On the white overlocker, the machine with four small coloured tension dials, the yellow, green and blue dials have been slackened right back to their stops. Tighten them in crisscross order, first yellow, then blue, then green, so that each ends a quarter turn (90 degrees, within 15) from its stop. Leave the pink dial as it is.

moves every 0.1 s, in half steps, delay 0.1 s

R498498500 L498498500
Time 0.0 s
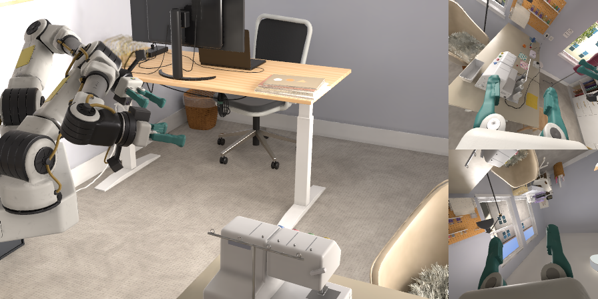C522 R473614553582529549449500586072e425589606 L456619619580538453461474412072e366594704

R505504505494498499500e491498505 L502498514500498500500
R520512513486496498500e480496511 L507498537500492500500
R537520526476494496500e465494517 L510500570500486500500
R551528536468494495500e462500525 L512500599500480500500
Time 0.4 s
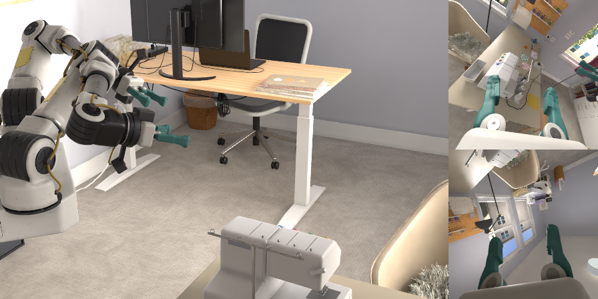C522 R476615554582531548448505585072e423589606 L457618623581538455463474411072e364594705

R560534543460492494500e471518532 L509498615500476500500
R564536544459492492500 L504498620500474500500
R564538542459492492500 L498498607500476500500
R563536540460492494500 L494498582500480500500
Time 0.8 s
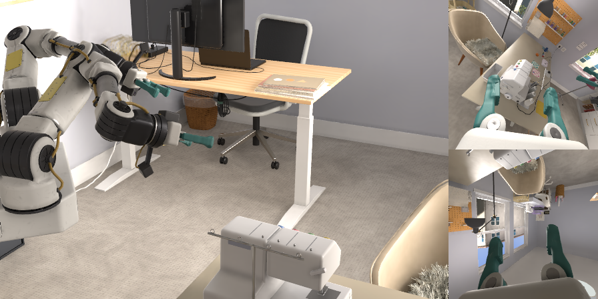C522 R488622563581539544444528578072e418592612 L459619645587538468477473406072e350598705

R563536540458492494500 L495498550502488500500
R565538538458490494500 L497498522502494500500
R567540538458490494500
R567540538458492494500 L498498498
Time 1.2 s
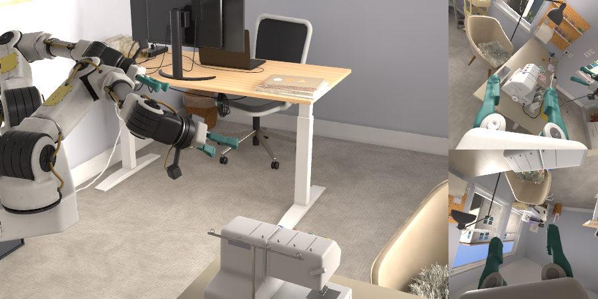C522 R501630571579548538440550563072e418602618 L458619655589538475484474405072e343602705

R565538538459492492500
R563538538459492492500
R563538536459490492500
R565538536461490492500
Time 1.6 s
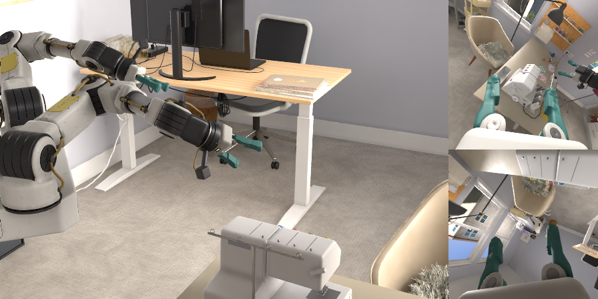C522 R514637579580553529440567543072e419613621 L458619655589538475484474405072e343602705

R566540534461492492500
R566542534459492492500
R566542534459492492500
R566540532458490494500
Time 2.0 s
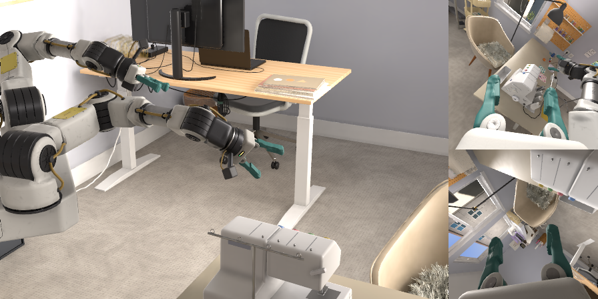C522 R527645586581556519441579519072e421623622 L458619655589538475484474405072e343602705

R566542530458490494500
R565544528459492492500
R565546528461492492500
R565546526461490492500
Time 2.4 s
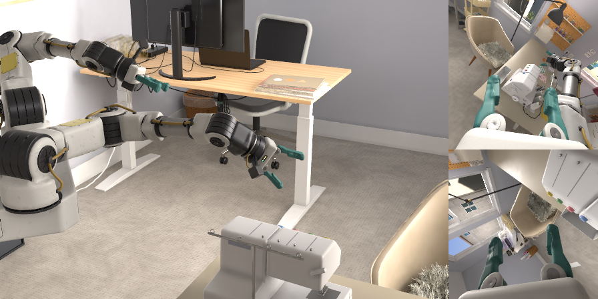C522 R541654593582557508444582493072e426633619 L458619655589538475484474405072e343602705

R565546524459490492500
R565548522459490492500
R564550518459490492500
R565554512459490492500
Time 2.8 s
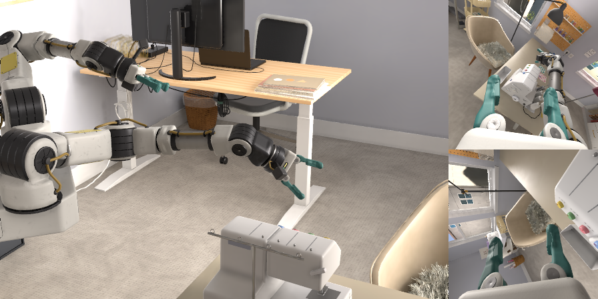C522 R554663598584554499449579467072e432641614 L458619655589538475484474405072e343602705

R562556505461490492500
R559560499461490492500
R548558491469492493500
R537552483479494495500
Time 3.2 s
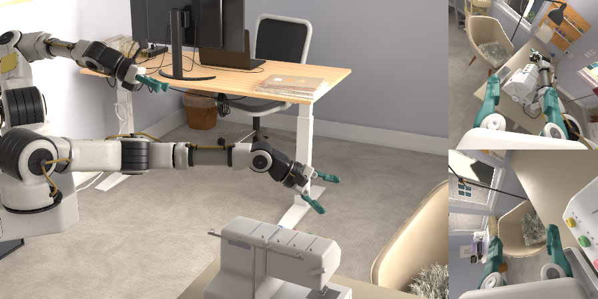C522 R566675600587549490455569444072e441646603 L458619655589538475484474405072e343602705

R521536483
hold
hold
hold
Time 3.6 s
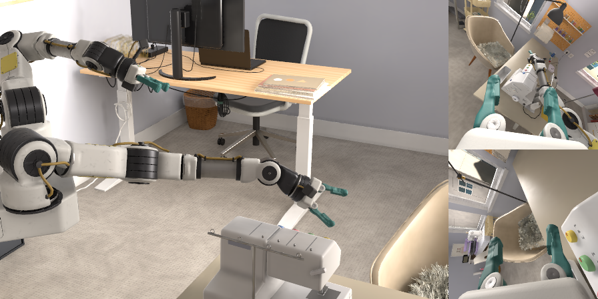C522 R570681597588547489457566439072e447648595 L458619655589538475484474405072e343602705

R498498498
hold
L499498496
hold
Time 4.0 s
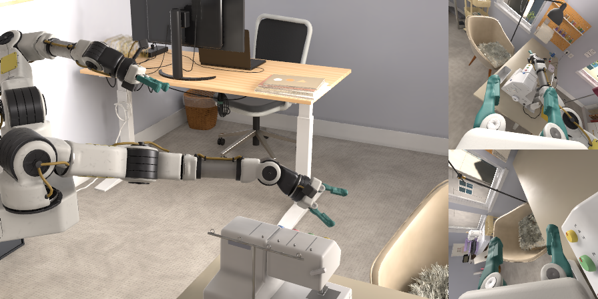C522 R570681598588547489457566439072e447648595 L458619655589538475484474405072e343602705

L497498495
hold
hold
R499500496
R501512490500498502500
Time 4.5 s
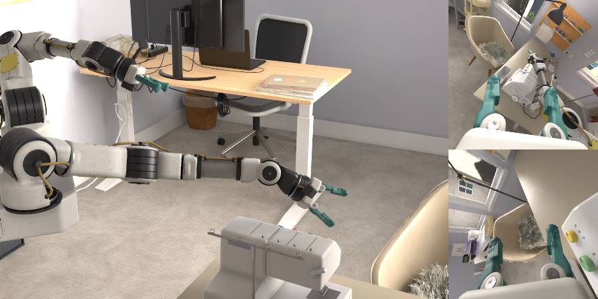C522 R570681597588547489457566439072e447648595 L458618654589538475484474405072e343602705

R505524482
R505528481
R503524480
R500520484
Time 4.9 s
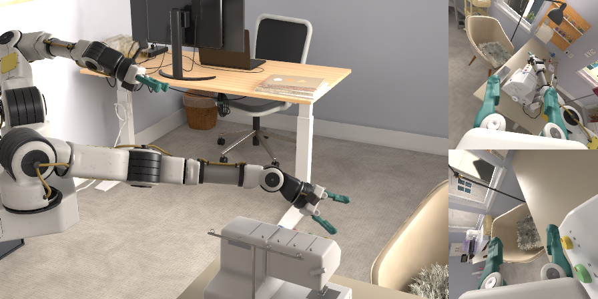C522 R572686595587547489457566438072e449649591 L458619654589538475484474405072e343602705

R498518488
R494516497
R493510505
R493504507
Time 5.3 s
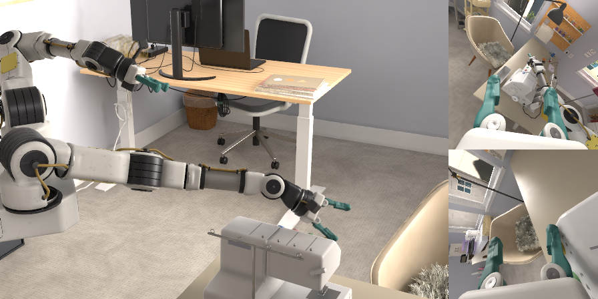C522 R572690593587547489457566438072e450650588 L458619654589538475484474405072e343602705

hold
R492496501
R488494498
R486492498
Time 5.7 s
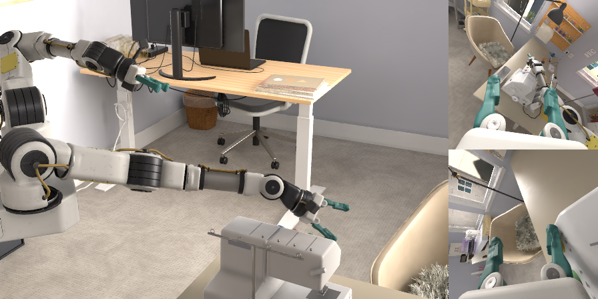C522 R571690594588547489457566438072e449650589 L458619654589538475484474405072e343602705

R484490500
R482492501
R481492503
R479494505
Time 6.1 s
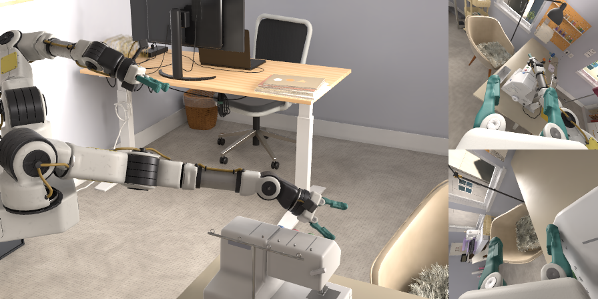C522 R570688593588547489458566438072e447651593 L458618654589538475484474405072e343602705

R481496505
R485498504
hold
hold
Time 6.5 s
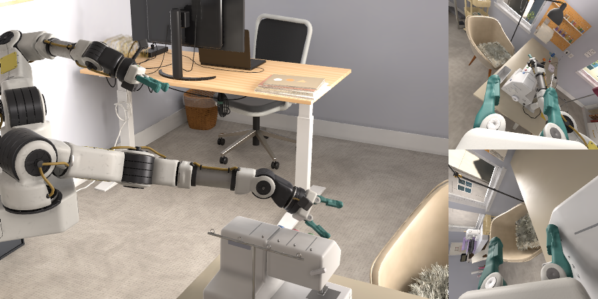C522 R567688594588547489457566438072e444652597 L458619654589538475484474405072e343602705

R498500500
hold
hold
hold
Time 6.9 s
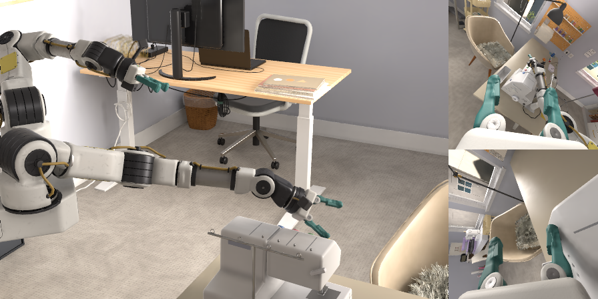C522 R567688594587547489457566438072e444652597 L458618654589538475484474405072e343602705

R502500498
R507502497
R507502497
R504502499
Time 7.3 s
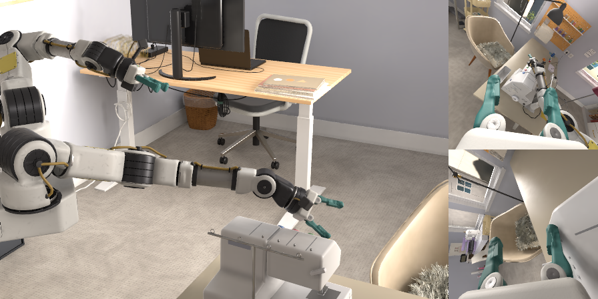C522 R568688594587547489457565438072e445652596 L458618654589538475484474405072e343602705

hold
hold
hold
R500496498
R501490496
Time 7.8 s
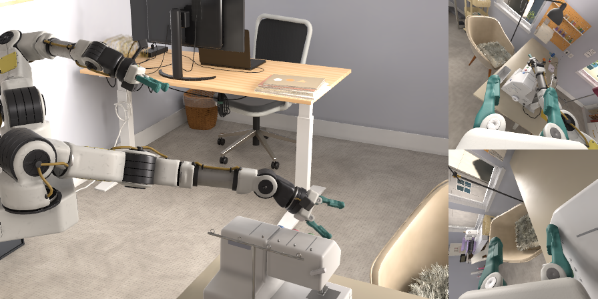C522 R568688594587547489457565438072e445651595 L458618654589538475484474405072e343601705

R504482503
R502476510
R483472530
R458474548
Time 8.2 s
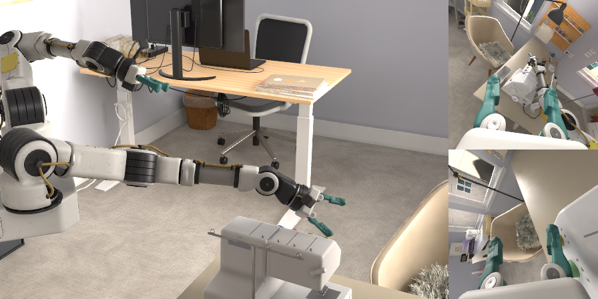C522 R569686595587548489457566438072e446650595 L458619654589538475484474405072e343602705

R435480559
R423490555
R416496548
R417500542e420504561
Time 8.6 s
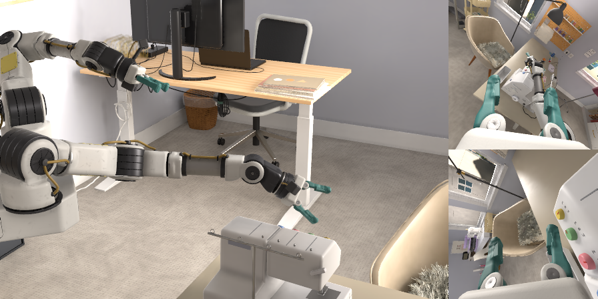C522 R559682605588547490457566438072e435652607 L458619654589538475484474405072e343602705

R429506528e434488551
R445510514e452482537
R467510503e473490518
hold
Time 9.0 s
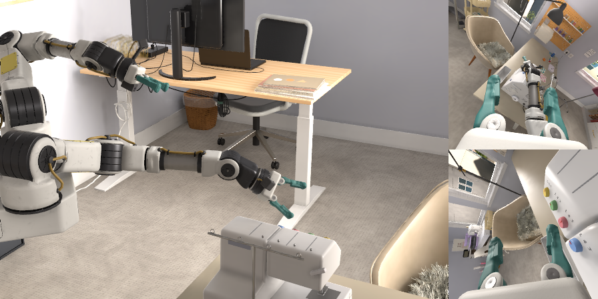C522 R545683612588547490457566438072e422652617 L458618654589538475484474405072e343602705

hold
hold
hold
hold
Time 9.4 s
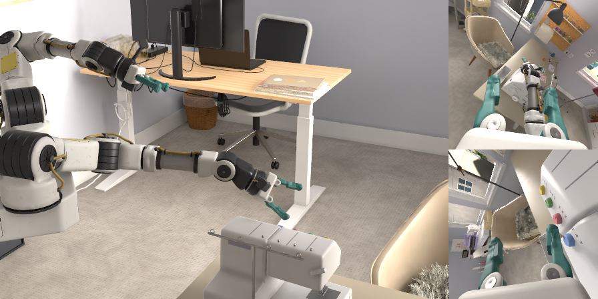C522 R544684612587547489457566438072e420651618 L458619654589538475484474405072e343601705

hold
R497496495
hold
hold
R499498496
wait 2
R503512490
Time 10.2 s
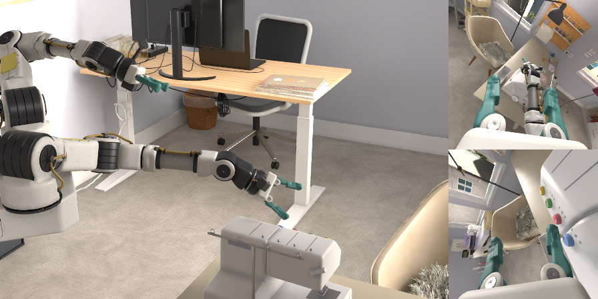C522 R544683612587547489457566438072e420651618 L458619654589538475484474405072e343601705

R507524483e511502494
R505528479500502498500e511498496
R500522486e506496499
R497516495
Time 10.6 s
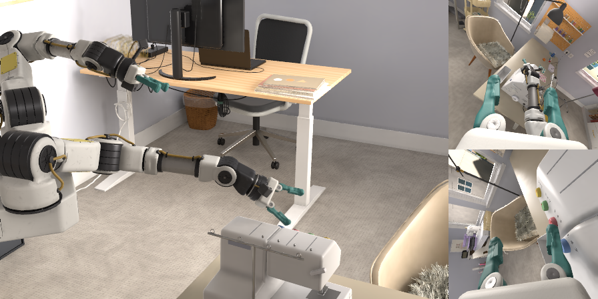C522 R545687609588547489457566439072e422651617 L458619654589538475484474405072e343602705

R493512505
hold
R495502503
R494498499
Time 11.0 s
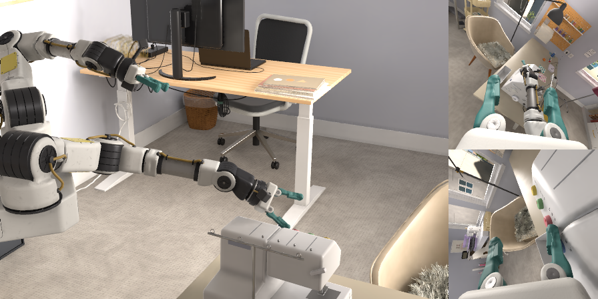C522 R544690610588546489457566439072e421651617 L458618654589538475484474405072e343602705

R490496499 L498498498
R486492498
R484492498
R482492499
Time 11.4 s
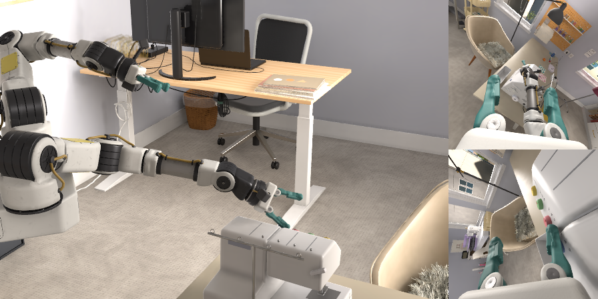C522 R544689609588546489457566438071e420652618 L458619654589538475484474405072e343602705

R482494501502500502500e493486509
R481496503
R483498506
R490498502
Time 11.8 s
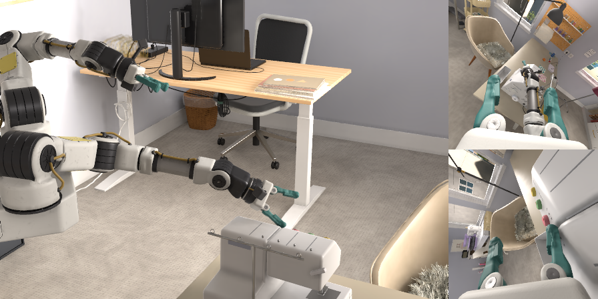C522 R541688609588546489457566438072e418650619 L458618654589538475484474405072e343602705

R494500501
hold
hold
hold
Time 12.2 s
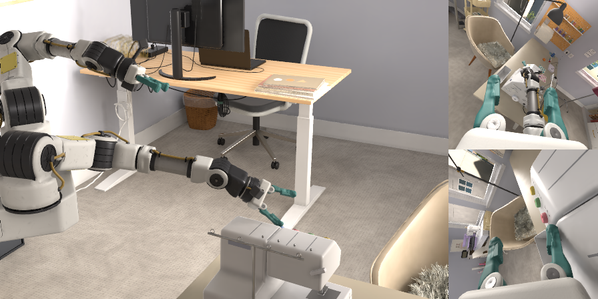C522 R540688610588547489457566438072e417650620 L458618654589538475484474405072e343602705

hold
R504502499
R509504497
R509504497
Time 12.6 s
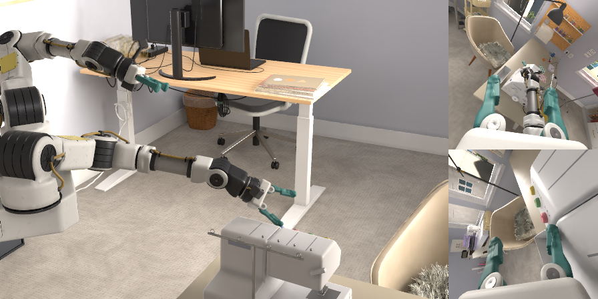C522 R540688610588547489457566438072e417650620 L458618654589538475484474405072e343601705

hold
hold
R500502500
hold
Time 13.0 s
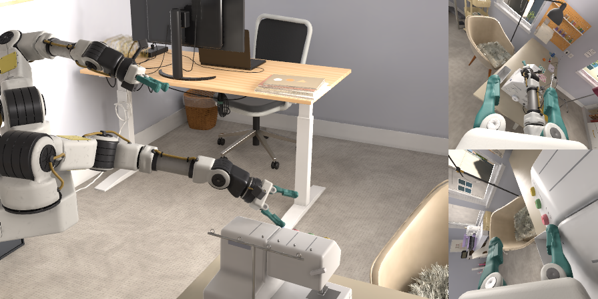C522 R541688609588547489457566438072e419650619 L458618654589538475484474405072e343601705

R500500498
R501494496
R504488499
R507478505
R524474504
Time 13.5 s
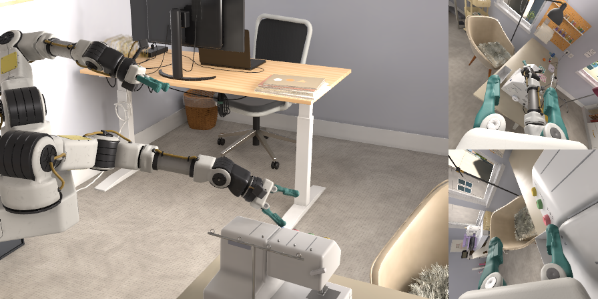C522 R542687610588547489457566439072e419649619 L458619655589538475484474405072e343602705

R553472496
R578476479
R587486462
R574498454
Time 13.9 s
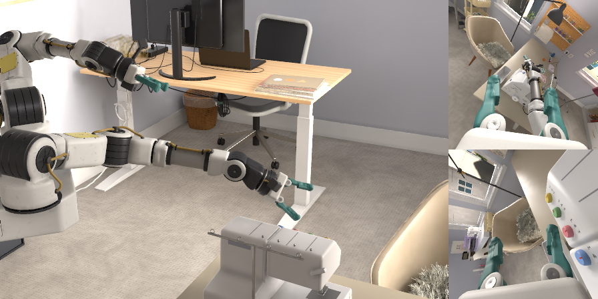C522 R553682608587547488456566439072e428646616 L458618655589538475484474405072e343602705

R551506457
R527508470
R510504485
hold
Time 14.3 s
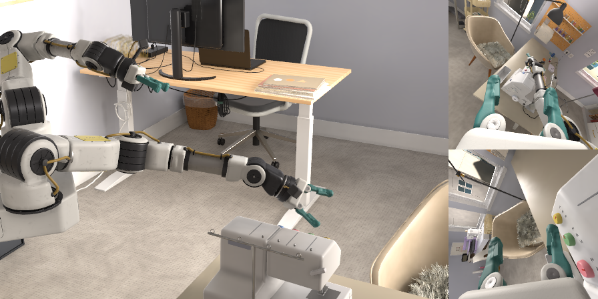C522 R562684601588547489457566439072e439645606 L458618654589538475484474405072e343602705

R498498498
hold
R499500496
R500510490
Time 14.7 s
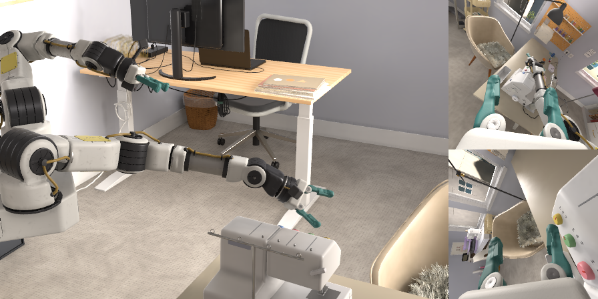C522 R562684601588547489457566439072e439646606 L458618654589538475484474405072e343602705

R500522484
R501526482
R498522484
R497514493
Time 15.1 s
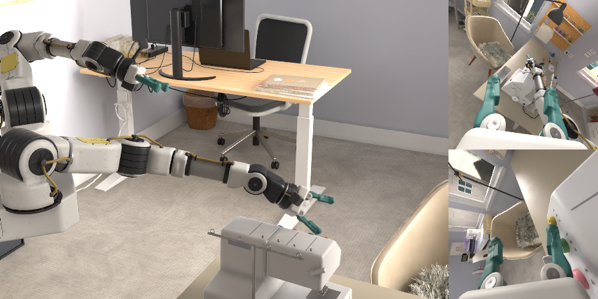C522 R563688599588547489457566439072e440647604 L458618654589538475484474405072e343602705

R493510505
R495506507
R495502503
R492498501
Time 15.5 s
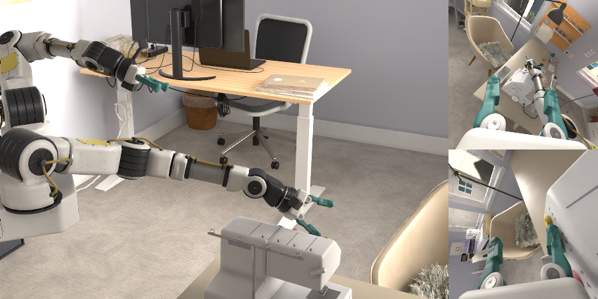C522 R563690599588547489457566438072e440648604 L458618654589538475484474405072e343602705

R490496499
R486494498
R482492497
R480490499
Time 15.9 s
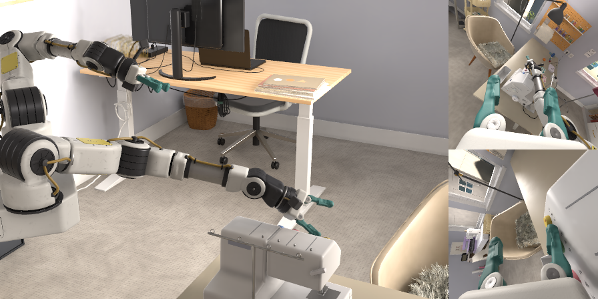C522 R562689599588546489457566438071e439648605 L458619654589538475484474405072e343602705

R479492503
R479494505
R481498507
R487500504
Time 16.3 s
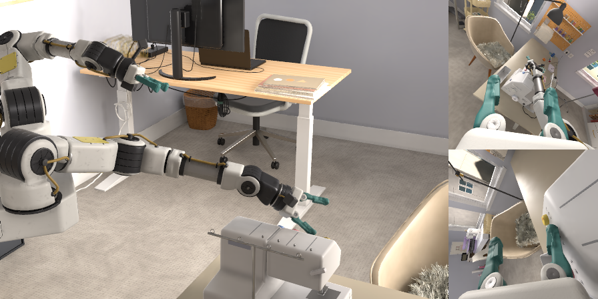C522 R559688599588546489457566438072e437647608 L458618654589538475484474405072e343602705

hold
hold
hold
R504502499
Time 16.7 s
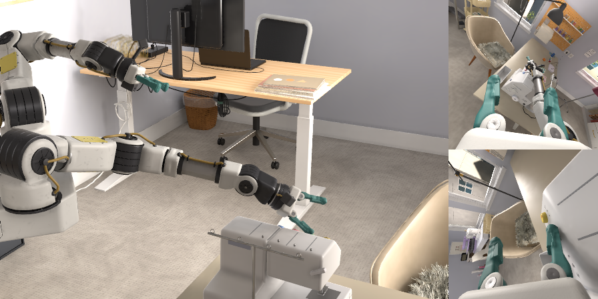C522 R558688599588547489457566438072e436647609 L458618654589538475484474405072e343602705

R509504497 L498498498
R509504497
hold
hold
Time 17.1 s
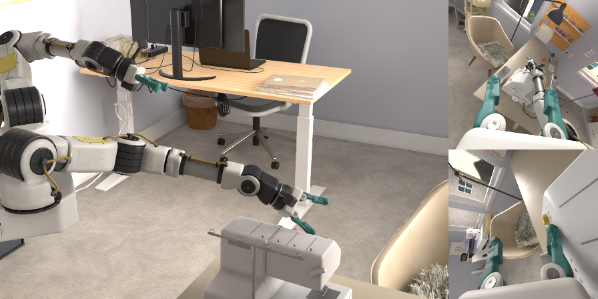C522 R559688599588547489457566438072e437647608 L458618654589538475484474405072e343602705

R500502502
hold
hold
R500498498
R500492498
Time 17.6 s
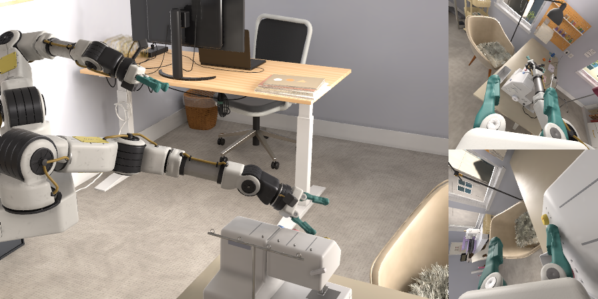C522 R559688599588547488457566438072e437647607 L458618654589538475484474405072e343602705

R506484503
R507474509
R502460514
R495446518
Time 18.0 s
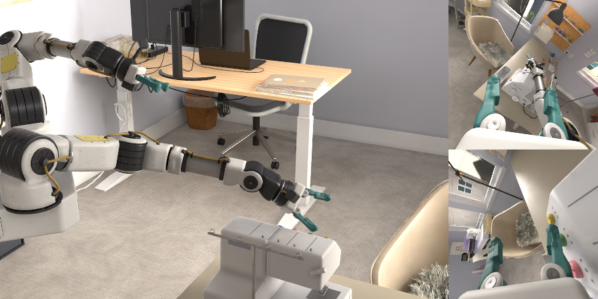C522 R561685600588547489457566439072e438646607 L458618654589538475484474405072e343602705

R484436514
R473440506
R468456495
R471476490
